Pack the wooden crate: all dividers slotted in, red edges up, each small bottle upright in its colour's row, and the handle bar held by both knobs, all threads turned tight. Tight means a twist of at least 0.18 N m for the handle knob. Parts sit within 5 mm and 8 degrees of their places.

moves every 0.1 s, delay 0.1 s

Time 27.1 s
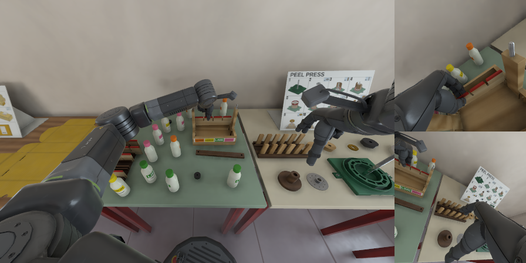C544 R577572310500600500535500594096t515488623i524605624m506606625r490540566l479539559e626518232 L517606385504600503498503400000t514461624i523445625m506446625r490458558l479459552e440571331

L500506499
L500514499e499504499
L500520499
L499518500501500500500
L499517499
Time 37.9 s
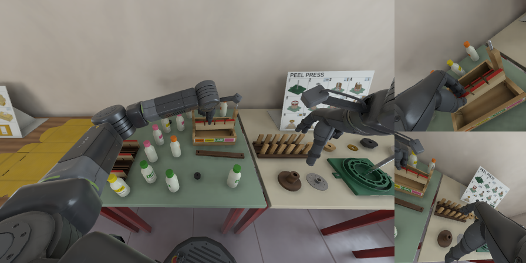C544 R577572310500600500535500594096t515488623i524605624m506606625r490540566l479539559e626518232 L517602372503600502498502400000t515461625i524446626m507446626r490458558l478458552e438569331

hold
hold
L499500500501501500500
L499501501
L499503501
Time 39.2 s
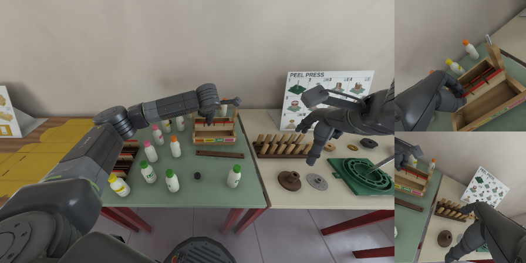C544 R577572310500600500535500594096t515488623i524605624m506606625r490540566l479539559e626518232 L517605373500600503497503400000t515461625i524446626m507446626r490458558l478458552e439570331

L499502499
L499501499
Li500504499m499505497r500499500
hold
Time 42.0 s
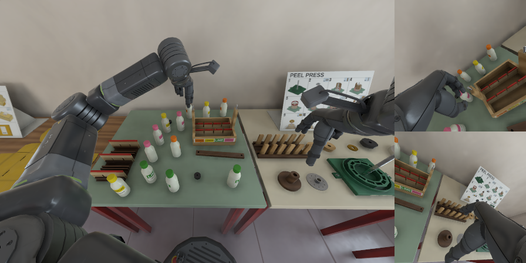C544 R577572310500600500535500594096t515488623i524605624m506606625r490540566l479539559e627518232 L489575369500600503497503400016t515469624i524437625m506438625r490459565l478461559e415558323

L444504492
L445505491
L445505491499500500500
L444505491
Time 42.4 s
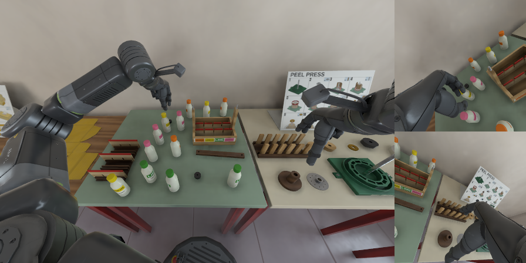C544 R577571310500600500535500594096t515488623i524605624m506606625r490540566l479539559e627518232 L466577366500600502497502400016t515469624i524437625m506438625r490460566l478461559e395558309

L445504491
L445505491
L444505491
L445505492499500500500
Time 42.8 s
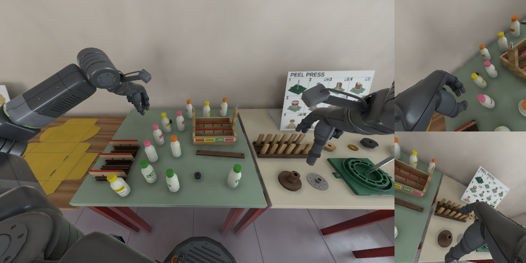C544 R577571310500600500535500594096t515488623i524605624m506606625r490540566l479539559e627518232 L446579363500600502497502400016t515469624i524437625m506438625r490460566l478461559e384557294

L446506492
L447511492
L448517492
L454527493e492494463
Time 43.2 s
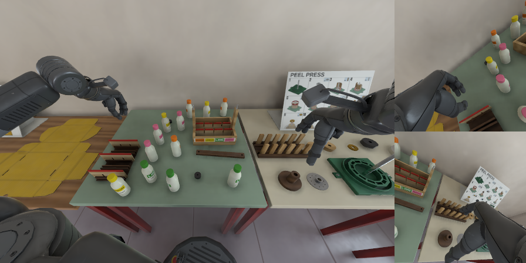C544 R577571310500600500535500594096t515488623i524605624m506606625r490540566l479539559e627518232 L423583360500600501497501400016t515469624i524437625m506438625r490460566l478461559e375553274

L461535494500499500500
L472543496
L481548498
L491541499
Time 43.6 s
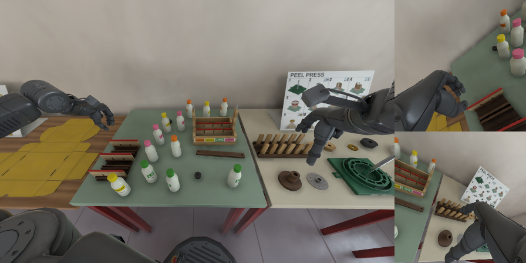C544 R577571310500600500535500594096t515488623i524605624m506606625r490540566l479539559e627518233 L406597358501600501498501400016t515469624i524437625m506438625r490460566l478461559e373551261

L497530499
L500516499
hold
hold
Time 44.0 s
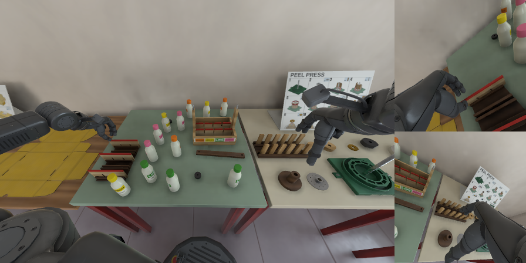C544 R577571310500600500535500594096t515488623i524605624m506606625r490540566l479539559e627518232 L403611357500600501498501400016t515469624i524437625m506438625r490460566l478461559e373550260

hold
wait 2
L503499501
hold
hold
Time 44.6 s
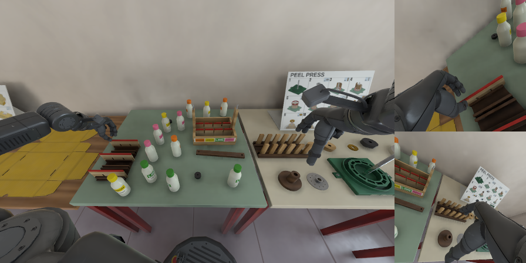C544 R577571310500600500535500594096t515488623i524605624m506606625r490540566l479539559e627518232 L403611357501600501498501400016t515469624i524437625m506438625r490460566l478461559e373550261

hold
L501505500499500501500
L501512500t500497500i500502500m500502500
L501516501t500495500i500504500m500504500
L500513500i500504500m500504500
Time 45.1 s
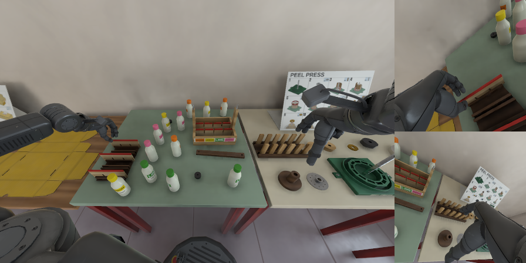C544 R577571310500600500535500594096t515488623i524605624m506606625r490540566l479539559e627518233 L403613357500600500498500400015t515468624i524438625m506438625r490460566l478461559e373550262

L500508500t500496500i500505500m500504500
Lt500496500i500505500m500504500
Lt500496500i500505500m500504500
Lt500496500i500505500m500504500
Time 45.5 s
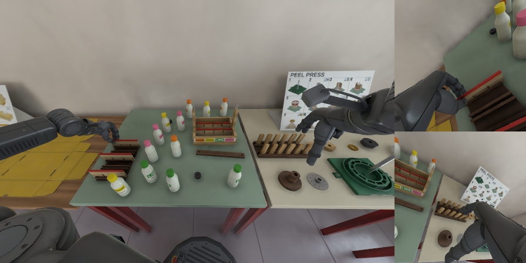C544 R577571310500600500535500594096t515488623i524605624m506606625r490540566l479539559e627518232 L403617357500600500498500400003t515462624i524444626m506444625r490460566l478461559e373550263

Lt499500500i500501500m500505500
Lt500496498i499502499m500501499
Lt501491497i499503498m500501498r500500498l501500498
L501498500t501490497r500500497
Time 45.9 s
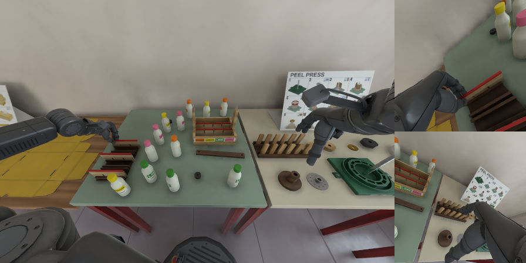C544 R577571310500600500535500594096t515488623i524605624m506606625r490540566l479539559e627518232 L403617357500600500498500400001t515462625i524446626m506446625r490460566l478461559e373550263

L501489500t501492498i499504499m500502499r500500497l501500497
L501479500m500503499r500500497
L501474500t500494498r500500497l500500498
L501477499r500500497l500500498e499504496
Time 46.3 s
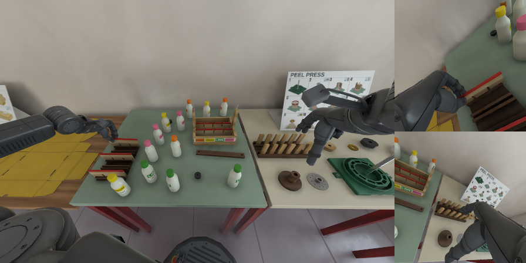C544 R577571310500600500535500594096t515488623i524605624m506606625r490540566l479539559e627518232 L403612357500600500498500400000t515461624i524446626m507445625r490460562l479461556e373549261

L501485500e499503497
Lt501493498r500499498l500499498
hold
hold
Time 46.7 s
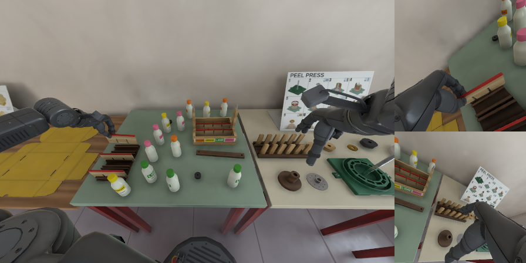C543 R577572310500600500535500594096t515488623i524605624m506606625r490540566l479539559e627518233 L403607357500600500498500400000t515461624i523446626m507445625r490460559l479460554e373550261

L502486500500502500500r500499499l500499499
L504471500500505500500
L508457502499508500500
L513450504499511500500
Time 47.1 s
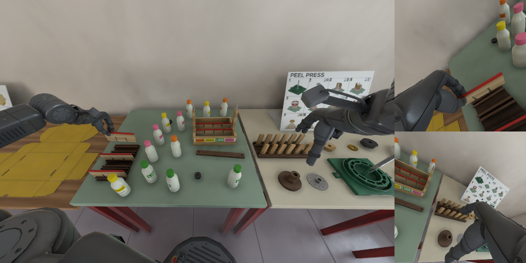C543 R577572310500600500535500594096t515488623i524605624m506606625r490540566l479539559e627518232 L404600357500600500494500400000t515461624i523446626m507445625r490458558l478459552e373550261

L522449506499513499500
L530453508499515499500
L540461511499516499500
L547468513499516499500
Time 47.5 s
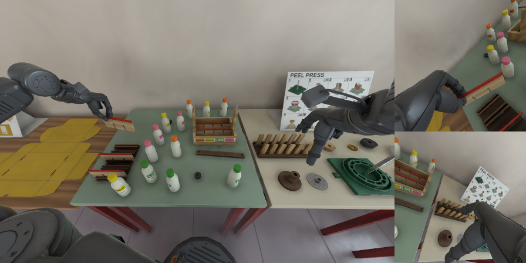C543 R577571310500600500535500594096t515488623i524605624m506606625r490540566l479539559e627518233 L412582360501600499477499403000t515461624i523446626m507445625r490458558l478459552e374552268

L551477514499516499500
L554484514499516500500
L555490515499515499500
L555492515499515499500e525504543
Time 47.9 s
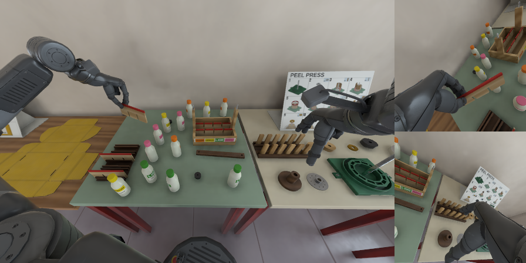C544 R577572310500600500535500594096t515488623i524605624m506606625r490540566l479539559e627518232 L435572366501600497453498412000t515461624i523446626m507445625r490458558l478459552e383557292

L556493515500515499500e528501541
L557493515500515499500
L557494514500515499500
L555493514500515499500
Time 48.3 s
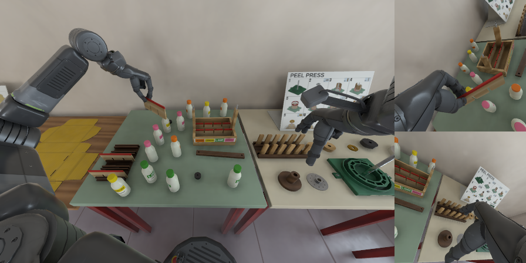C544 R577572310500600500535500594096t515488623i524605624m506606625r490540566l479539559e627518232 L457569373502600495435498424000t515461624i523446626m507445625r490458558l478459552e396557309

L555493514500514498500
L555493514500514498500
L556493514500515498500
L556493514500515499500e548491526
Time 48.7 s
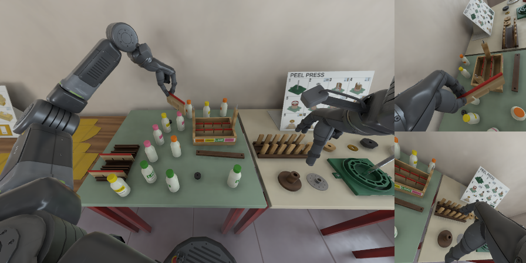C544 R577572310500600500535500594096t515488623i524605624m506606625r490540566l479539559e627518232 L477567378503600494422499437000t515461624i523446626m507445625r490458558l478459552e409557319

L555495514500515499500
L554498513500515498500
L554506513500516498500
L551514513500517498500
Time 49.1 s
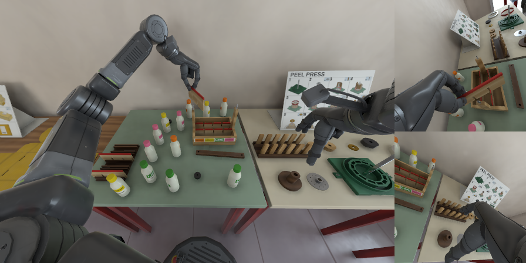C544 R577571310500600500535500594096t515488623i524605624m506606625r490540566l479539559e626518232 L500566384503600493410499456000t515461624i523446626m507445625r490458558l478459552e429553329

L545527511500517498500
L536538509501517497500
L526547506501515497500
L516551504500513498500
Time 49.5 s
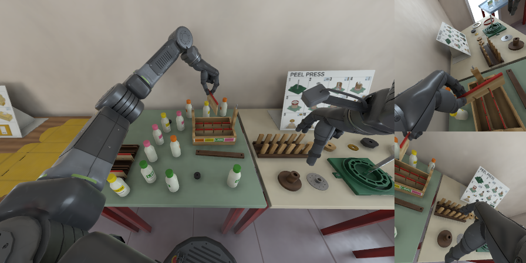C544 R576571310500600500535500594096t515488623i524605624m506606625r490540566l479539559e626518232 L520579389504600491402502482000t515461624i523446626m507445625r490458558l478459552e453557333

L507550502500510499500
L502544500501508499500
L499531499501505499500
L499517499
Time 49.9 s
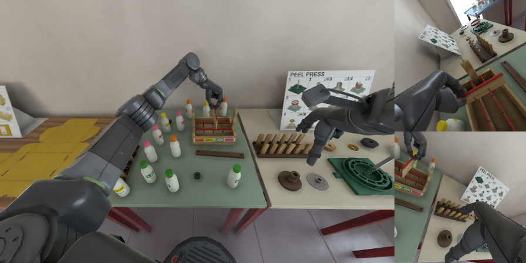C544 R576571309500600500535500594096t515488623i524605624m506606625r490540566l479539559e626518232 L523596390504599491400504495000t515461624i523446626m507445625r490458558l478459552e458564332

L499505499
L500501499
hold
hold
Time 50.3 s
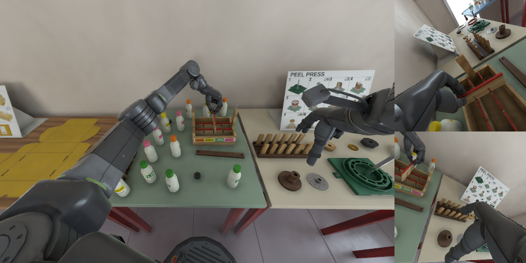C544 R576571309500600500535500594096t515488623i524605624m506606625r490540566l479539559e626518232 L523601390505599491400504497000t515461624i523446626m507445625r490458558l478459552e458566332

L499499499
hold
L498499498e498496501
L497499497
hold
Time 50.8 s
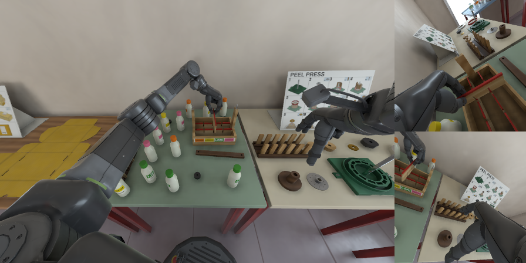C544 R577572310500600500535500594096t515488623i524605624m506606625r490540566l479539559e626518232 L523602390504599491400504497000t515461624i523446626m507445625r490458558l478459552e457566332

hold
hold
L499501499
L499503499501499500500
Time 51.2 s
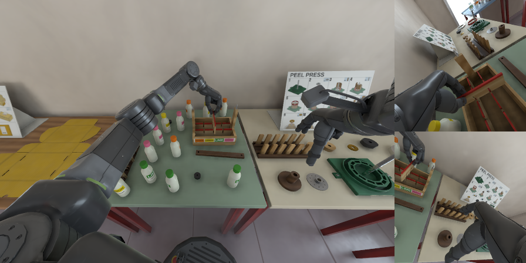C544 R577572310500600500535500594096t515488623i524605624m506606625r490540566l479539559e626518232 L523602390505599491400504497000t515461624i523446626m507445625r490458558l478459552e457566332

L499505499
L499505499
L500503499501500500500
L500502498502500500500
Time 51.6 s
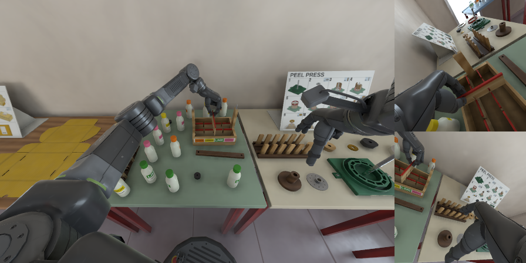C544 R577572310500600500535500594096t515488623i524605624m506606625r490540566l479539559e626518232 L523604390504600492400504496000t515461624i523446626m507445625r490458558l478459552e456567332

L499501497503500500500
L499501497503500500500
L499501498
L499502499501500499500
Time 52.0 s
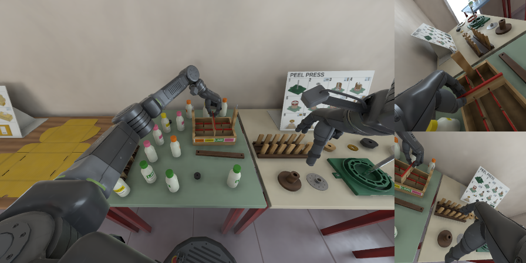C544 R577572310500600500535500594096t515488623i524605624m506606625r490540566l479539559e626518232 L523605390504600496400504496000t515461624i523446626m507445625r490458558l478459552e453569332

L500502499
L500501499
hold
hold
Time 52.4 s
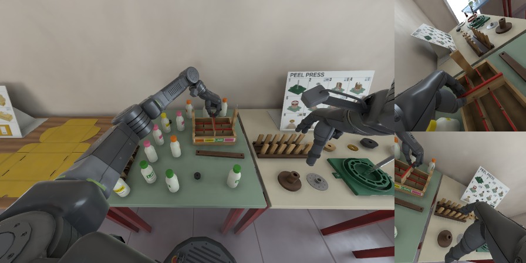C544 R577572310500600500535500594096t515488623i524605624m506606625r490540566l479539559e626518232 L523606390505600496400505496000t515461624i523446626m507445625r490458558l478459552e452570332

hold
L499505499499501500500
L499511499498501500500
L500512499
L500510500
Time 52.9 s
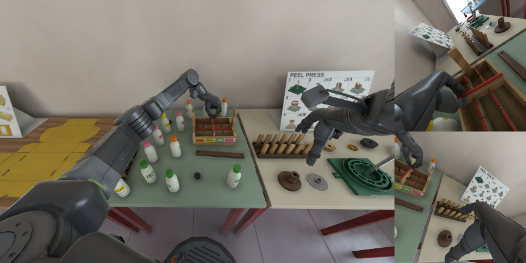C544 R577572310500600500535500594096t515488623i524605624m506606625r490540566l479539559e626518232 L523609390505600494400505497000t515461624i523446626m507445625r490458558l478459552e454571332

L499511499
L499514499
L499513499
L499511499t501495499i500503499
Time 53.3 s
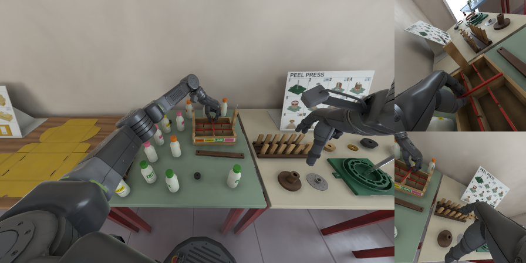C544 R577572310500600500535500594096t515488623i524605624m506606625r490540566l479539559e626518232 L523616390505600494400505497000t515461624i523446626m507445625r490458558l478459552e454574331

L500506499t500498500i500501500m500501500
Lt500501500i500499500m500499500
Li499498500m500498500
L499497499t500502500i500498500m500498500
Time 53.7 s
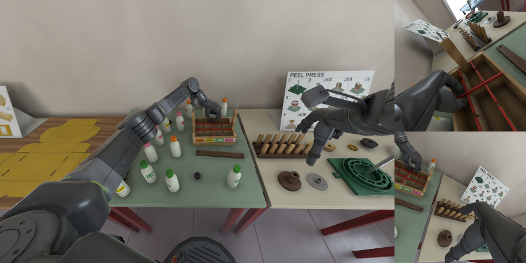C544 R577572310500600500535500594096t515488623i524605624m506606625r490540566l479539559e626518232 L523617390505600494400505497002t515462625i524445626m507444625r490458558l478459552e455575331

L499486499t500502500i500497500m500497500
L499472499t500505500i500494500m500495500r500500501l500501501
L499457499t500505500i500494500m500495500r500501504l500501504
L497450499r500501504
